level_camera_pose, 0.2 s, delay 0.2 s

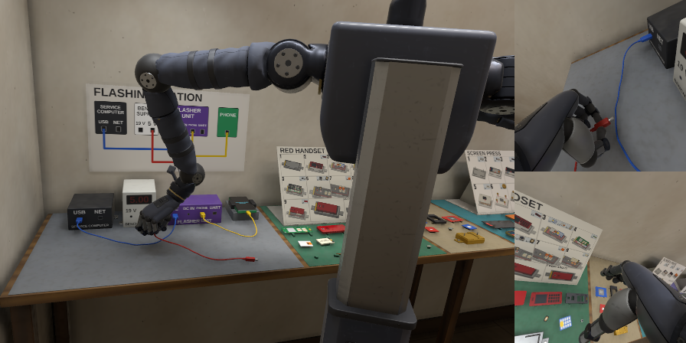R 500 225 1204, 0 100 0, 18 0 98, 96, tips 15 -12 123, 21 106 124, 4 106 125, -13 107 122, -28 104 102. L -273 501 992, -8 99 11, 79 0 61, 1, tips 18 -34 106, 19 -56 108, 7 -45 63, -10 -43 56, -22 -41 51. Base. Camera 1341, 2 27 96, 100 -8 0
R625556551500600500518500598096t500500500i500500500m500500500r500500500l500500500 L432625498492599511579500561001t500500500i500500500m500500500r500500500l500500500 B500500500

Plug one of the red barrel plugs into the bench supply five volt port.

L429626503493599513589500546000t502483490i504517489l501500501
